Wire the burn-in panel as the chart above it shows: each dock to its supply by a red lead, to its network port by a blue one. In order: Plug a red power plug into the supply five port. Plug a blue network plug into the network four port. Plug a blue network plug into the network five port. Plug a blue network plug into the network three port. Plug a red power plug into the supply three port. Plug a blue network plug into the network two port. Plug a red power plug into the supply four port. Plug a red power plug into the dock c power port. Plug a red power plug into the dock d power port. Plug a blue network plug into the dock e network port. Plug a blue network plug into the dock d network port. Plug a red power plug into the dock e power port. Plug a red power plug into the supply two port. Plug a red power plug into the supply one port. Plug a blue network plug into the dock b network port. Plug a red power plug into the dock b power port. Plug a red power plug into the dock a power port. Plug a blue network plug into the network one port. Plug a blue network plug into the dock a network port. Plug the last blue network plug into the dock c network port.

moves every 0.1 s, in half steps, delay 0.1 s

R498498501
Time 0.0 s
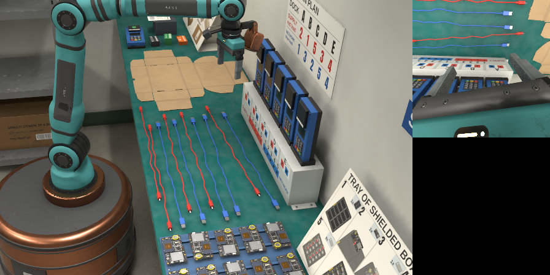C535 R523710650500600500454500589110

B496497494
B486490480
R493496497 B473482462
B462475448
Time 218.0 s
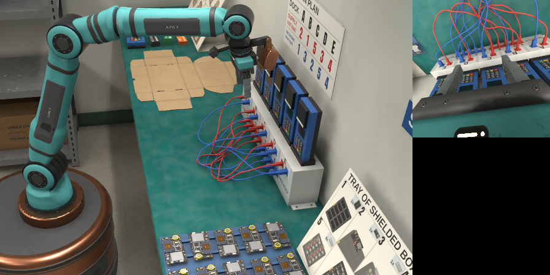C535 R533707612514599503479500598081

done
